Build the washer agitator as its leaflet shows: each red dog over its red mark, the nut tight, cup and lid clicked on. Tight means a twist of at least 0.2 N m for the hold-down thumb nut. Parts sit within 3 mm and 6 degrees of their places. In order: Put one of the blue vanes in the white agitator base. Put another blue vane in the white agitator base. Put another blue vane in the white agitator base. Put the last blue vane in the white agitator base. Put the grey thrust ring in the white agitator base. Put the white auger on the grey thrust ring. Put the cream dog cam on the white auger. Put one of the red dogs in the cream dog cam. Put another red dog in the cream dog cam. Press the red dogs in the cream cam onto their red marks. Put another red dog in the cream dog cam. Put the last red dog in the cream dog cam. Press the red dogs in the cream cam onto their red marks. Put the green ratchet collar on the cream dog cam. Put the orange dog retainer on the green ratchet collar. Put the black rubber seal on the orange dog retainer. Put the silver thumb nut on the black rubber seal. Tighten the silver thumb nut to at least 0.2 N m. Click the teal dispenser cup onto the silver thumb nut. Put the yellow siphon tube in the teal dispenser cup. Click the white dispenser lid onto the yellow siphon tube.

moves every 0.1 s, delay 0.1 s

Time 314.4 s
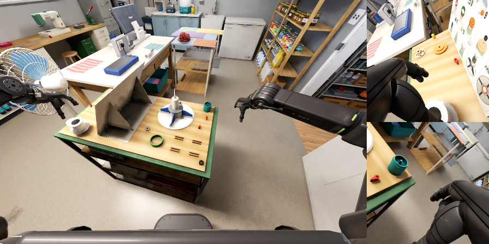C548 R570608361500600500500500600061t513489603i512589604m506537562r492534556l482532550e617556278 L361604357510599496506495400080t512510603i520412604m505412605r492466556l482467550e378548267 E500549

L477542503499498508500
L487528501
hold
hold
hold
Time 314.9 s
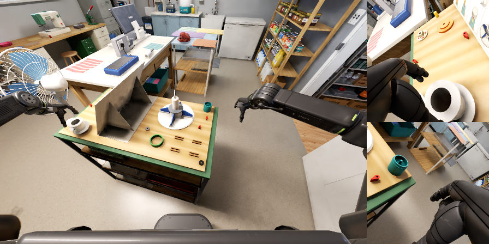C548 R570608361500600500500500600061t513489603i512589604m506537562r492534556l482532550e617556278 L353618358502600494509494401080t512510603i520412604m505412605r492466556l482467550e381553272 E500549

hold
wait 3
R501500500 L501499500
hold
hold
hold
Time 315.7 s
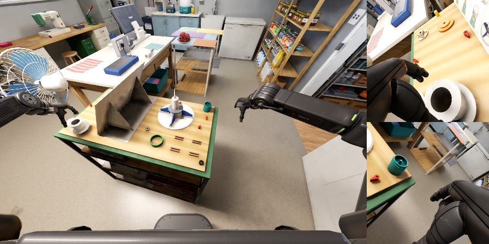C548 R570609361500600500500500600061t513489603i512589604m506537562r492534556l482532550e617556278 L353618359501600495509495401080t512510603i520412604m505412605r492466556l482467550e381553272 E500549

hold
L502501500500500501500e502499505
L502504500e503500506
L502511501e505504507
L501517500e506507507
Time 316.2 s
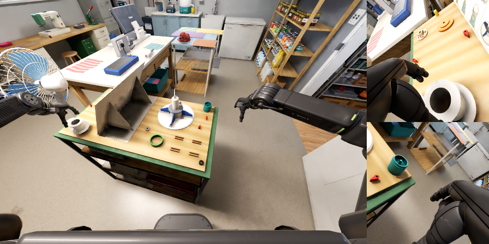C548 R570609361500600500500500600061t513489603i512589604m506537562r492534556l482532550e617556278 L353619359500600494509494401080t512510603i520412604m505412605r492466556l482467550e382553273 E500549

L501520499
L501518498
L501512499
hold
hold
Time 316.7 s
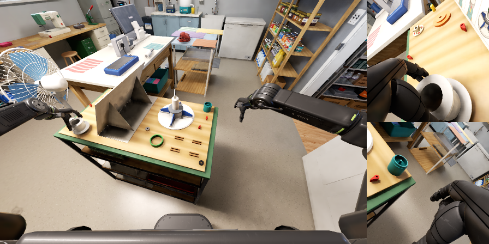C548 R570609361500600500500500600061t513489603i512589604m506537562r492534556l482532550e617556278 L353626359500600494509494401080t512510603i520412604m505412605r492466556l482467550e383557275 E500549

hold
L501499498
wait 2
Lt500495501i500509501m500505500
Lt500490501i500515501m500511500
Lt500488501i500514501m500512500
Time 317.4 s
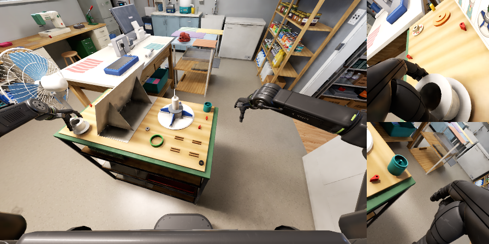C548 R570609361500600500500500600061t513489603i512589604m506537562r492534556l482532550e617556278 L353626359500600495509495401073t512505604i520420605m505417605r492466556l482467550e383557275 E500549

Lt500488500i500499500m500512500
Lt500499500i500501500m500501500
Lt501495501i500507500m500499500r500500499l500500499
Lt501489501i499512500m500503499r500500497l501500498
Lt501484501m500506499
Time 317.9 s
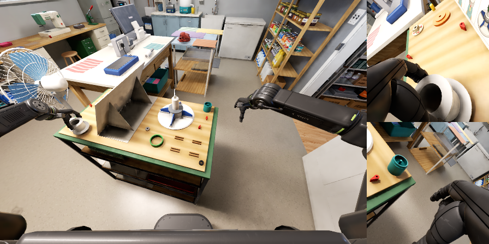C548 R570609361500600500500500600061t513489603i512589604m506537562r492534556l482532550e617556278 L353626359500600494509494401062t512500605i520424605m505425605r492466554l482467549e383557275 E500549

Lt501484501r500500498l501500498
Lt501482500i499512500m500505500r500500498l501500498
Lr500500498
Lr500500498l500500498
Lr500500498l500500498
hold
L502496499r500500498l500499498
L505484500
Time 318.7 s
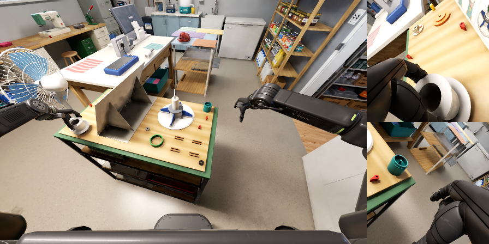C548 R570609361500600500500500600061t513489603i512589604m506537562r492534556l482532550e617556278 L353626359500600494509494401059t512498605i520425605m505427605r492466550l483467545e383557275 E500549

L510470501
L518454502r500499499l500499499
L525443503
L530437505
L532434505
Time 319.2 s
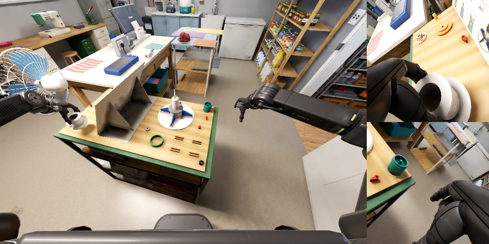C548 R570609361500600500500500600061t513489603i512589604m506537562r492534556l482532550e617556278 L359612361500600495509495401059t512498605i520425605m505427605r492466548l482466543e380548270 E500549

L533433506r499499499l500499500
L533433506
L533433506
L533433506
L533433505
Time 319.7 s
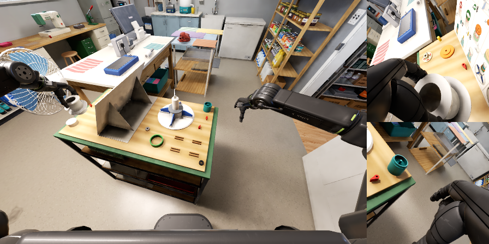C548 R570609361500600500500500600061t513489603i512589604m506537562r492534556l482532550e617556278 L371586364500600495509495401059t512498605i520425605m505427605r491465547l482465543e380539268 E500549

L533433505e512474510
L533433505e515471512
L534433506e519469514
L534433506e522468516
L534436506e525467517
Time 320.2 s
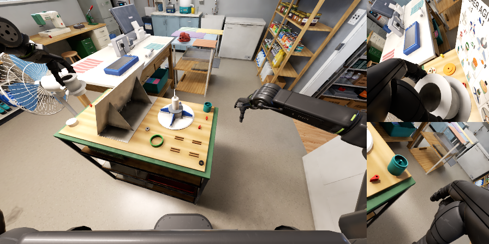C548 R570609361500600500500500600061t513489603i512589604m506537562r492534556l482532550e617556278 L385557367500600495509495401059t512498605i520425605m505427605r491465547l482465543e386527273 E500549

L540445507
L547457508
L557473510
L564486513
L569495514e528486520
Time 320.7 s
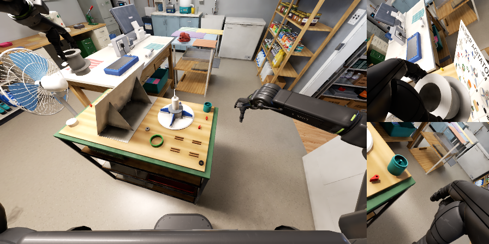C548 R570609361500600500500500600061t513489603i512589604m506537562r492534556l482532550e617556278 L402541371500600494509494401059t512498605i520425605m505427605r491465547l482465543e395518279 E500549

L571498514e531486521
L571499514e534488522
L571500513e537490524
L571501513e540492524
L570503514e543494524
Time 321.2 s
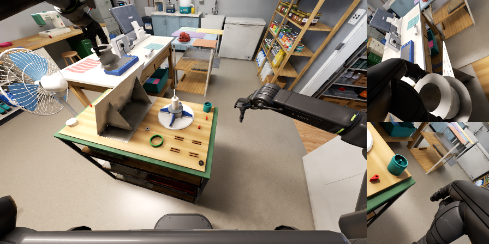C548 R570609361500600500500500600061t513489603i512589604m506537562r492534556l482532550e617556278 L430541377500600494509494401059t512498605i520425605m505427605r491465547l482465543e409513288 E500549

L567511513
L564521513
L561531511
L558537511
L557540511
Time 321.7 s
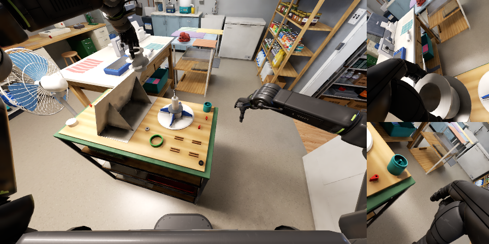C548 R570609361500600500500500600061t513489603i512589604m506537562r492534556l482532550e616556278 L457548383500600494509494401059t512498605i520425605m505427605r491465547l482465543e424514297 E500549

L557542511
L557543511
L555543510
L548542508
L538539506
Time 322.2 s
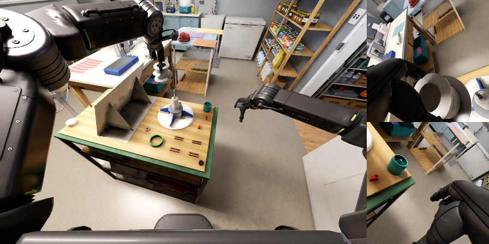C548 R570609361500600500500500600061t513489603i512589604m506537562r492534556l482532550e616556278 L480565388500600494509494401059t512498605i520425605m505427605r491465547l482465543e440523305 E500549

L524527503e524516508
L511515501e514508503
hold
hold
hold
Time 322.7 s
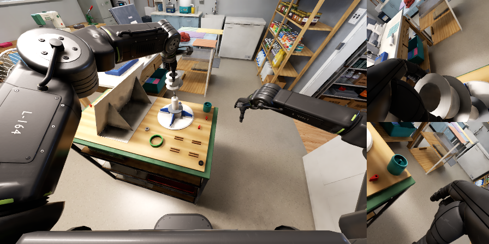C548 R570609361500600500500500600061t513489603i512589604m506537562r492534556l482532550e616556277 L488574390500600494509494401059t512498605i520425605m505427605r491465547l482465543e445526307 E500549

L499499498
hold
hold
L497499497t502484500i499512500r500499500
hold
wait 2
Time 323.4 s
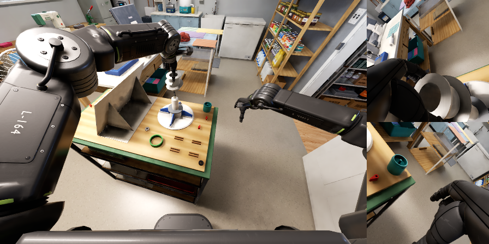C548 R570609361500600500500500600061t513489603i512589604m506537562r492534556l482532550e616556278 L488574390500600495509495401059t513498605i520425605m505428605r491464547l482465543e445526306 E500549

hold
L499511499498500502500
L499523500496500503500
L499531501495500504500
L499533501496500504500
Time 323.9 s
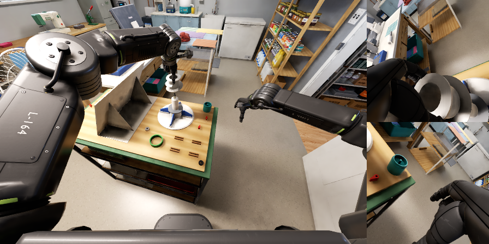C548 R570609361500600500500500600061t513489603i512589604m506537562r492534556l482532550e616556278 L488580390498600491509491401059t513498605i520425605m505428605r491464547l482465543e447529308 E500549

L499530500
L499527499
L499522498
L499520497
L499522498
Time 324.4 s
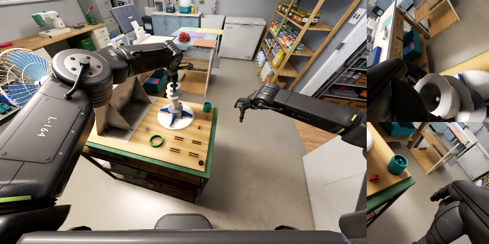C548 R570609361500600500500500600061t513489603i512589604m506537562r492534556l482532550e616556278 L488591390495599489509489401059t513498605i520425605m505428605r491464547l482465543e448535309 E500549

L499527498
L499532498t500484499i500512500
L499533498
L498532498
L498529498
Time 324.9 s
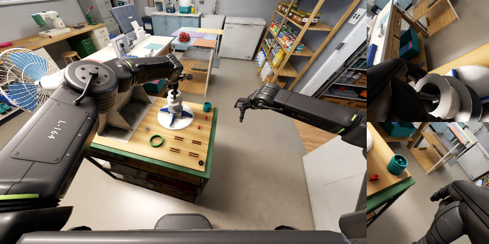C548 R570609361500600500500500600061t513489603i512589604m506537562r492534556l482532550e616556277 L488603390495599489509489401059t512498604i521426605m505428605r491464547l482465543e448542310 E500549

L499522498
L499516498
L499508498
L499504498
Lt502484500
